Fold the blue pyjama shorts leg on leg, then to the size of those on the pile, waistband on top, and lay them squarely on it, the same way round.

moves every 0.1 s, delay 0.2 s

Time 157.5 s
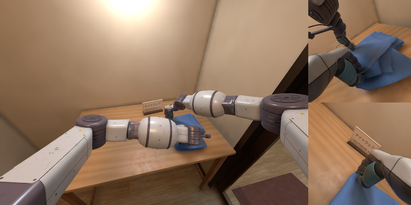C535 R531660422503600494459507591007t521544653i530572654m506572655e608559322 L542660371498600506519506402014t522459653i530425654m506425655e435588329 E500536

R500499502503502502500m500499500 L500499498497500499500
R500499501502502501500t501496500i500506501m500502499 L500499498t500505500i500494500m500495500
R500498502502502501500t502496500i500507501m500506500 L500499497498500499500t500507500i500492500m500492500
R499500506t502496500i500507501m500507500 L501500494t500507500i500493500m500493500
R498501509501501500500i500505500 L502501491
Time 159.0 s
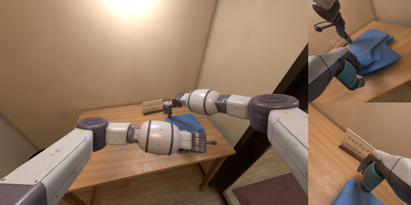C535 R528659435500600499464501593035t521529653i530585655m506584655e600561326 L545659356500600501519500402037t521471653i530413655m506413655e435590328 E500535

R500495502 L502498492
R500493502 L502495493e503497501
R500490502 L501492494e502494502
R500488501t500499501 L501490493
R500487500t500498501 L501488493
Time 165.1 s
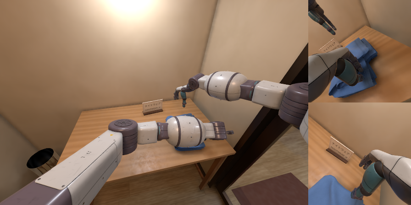C535 R552627440500600499464500593095t521500653i530615655m505615655e616547319 L575662373500600499519499402007t521455653i530427654m506428653e468591326 E500535

R502498501e501496500 L507502501500500500500i500501500
R502499500e501496500 L506502500e506498500
L504502500
hold
L501502500
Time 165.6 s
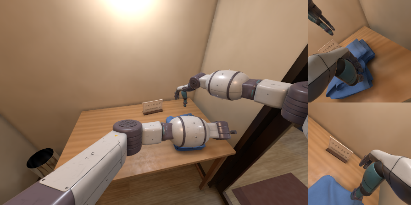C535 R554626439500600499464501593098t521498653i530617655m505617655e617546318 L579662374499600499520499402007t521455653i530428655m506428654e472590325 E500536

hold
hold
L501500500
L501498499t500501500i500499500
L501495499t500504500i500497500m500496501
L501491499t500503500i500498500m500498500
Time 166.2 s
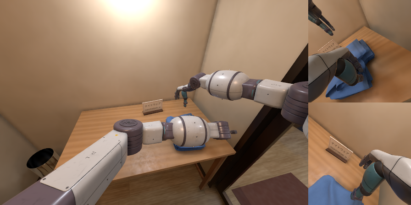C535 R554626439500600499464501593098t521498653i530617655m505617655e617546318 L579662374499600499520499402007t521455653i530428655m506428654e473590325 E500535

L500488499t500505500i500496500m500495500
L500487499501500500500t500502500i500499500m500498500
L499487498t500504500i500496500m500496500
L499488499t500502500i500498500m500499500
L498488499t500505500i500495500m500496500e496493504
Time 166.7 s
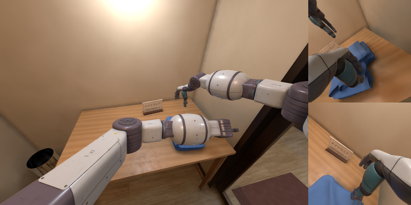C535 R554626439500600499464500593098t521498653i530617655m505617655e617546318 L579657373500600500519500402016t521460653i530424654m505423654e472588326 E500535

L496488499t501502500i500498500m500498500e494492504
L493488498t501504500i500496500m500495500e491494504
L491488497t500502500i500498500m500498500e489495504
L489490496t500505500i500495500m500496500e487497504
L487489496t500502500i500498500m500499500e485496504
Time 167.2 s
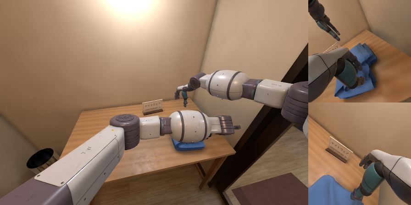C535 R554626439500600500464500593098t521498653i530617655m505617655e617546318 L577650372500600501519501402025t521465653i530419654m505419654e469585328 E500535

L484489496t500504500i500496500m500496500e483496504
L483489495t500502500i500499500m500498500e481497504
L480490494t500505500i500496500m500495500e478497504
L478490493t500502500i500499500m500498500e477497503
L476490494t500504500i500496500m500496500e475497503
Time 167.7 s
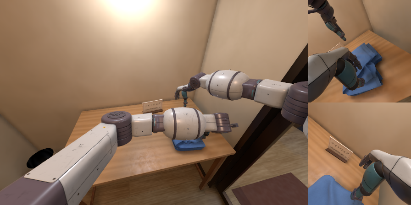C535 R554626439500600500464500593098t521498653i530617655m505617655e617546318 L570644370500600501519501402035t521470653i530414654m505414654e460583330 E500535

L475492493499500500500t500502500i500498500m500499500e475498502
L475494493t500505500i500495500m500496500e475499502
R500499501501500500500 L476493494t500502500i500498500m500499500e476497501
L479494495t500504500i500496500m500496500
L483495496t500501500i500499500m500498500
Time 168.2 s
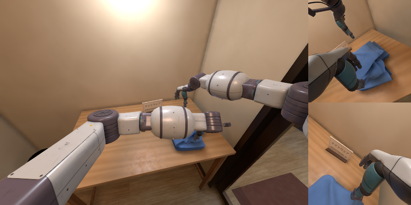C535 R554626439500600500464500593098t521498653i530617655m505617655e617546318 L557639366501600501519500402044t521474653i530410655m505410654e447582332 E500535

L488497497t501504500i500496500m500495500
L492499498t501507500i500493500m501493500
L496499499t500510500i500490500m501491500
Lt500511500i500490500m500490500
Lt500511500i500490500m500490500
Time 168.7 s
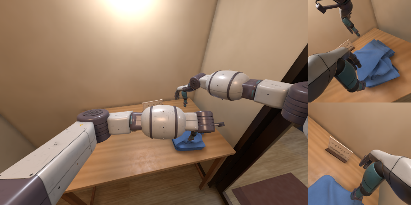C535 R554626440500600500464500593098t521498653i530617655m505617655e617546318 L549637364500600500519500402056t521480653i530404655m506403654e439582332 E500535

Lt500509500i500492500m500491500
Lm500495500
hold
hold
L501501500500501500500
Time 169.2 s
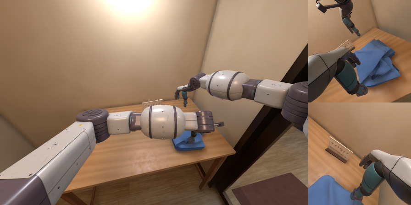C535 R554626440500600500464500593098t521498653i530617655m505617655e617546318 L548637364500600500519500402086t521495653i530389655m506389655e438582332 E500535

L502501501500503500500
L504502502500507500500
L506502503500510500500t500499500m500501500
L507503503500512500500i500501500e495494502
L508503503500514500500e493493502
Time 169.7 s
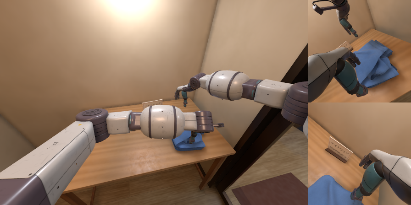C535 R554626440500600500464500593098t521498653i530617655m505617655e617546318 L550637365500600500512500401086t521495653i530389655m506389655e438582332 E500535

L508504504500515499500e492495501
L509505504500516499500t500499500i500501500m500501500e492496500
L509505503500516499500e493497500
L509505503500516499500i500501500m500501500e493497501
L509506503500517500500
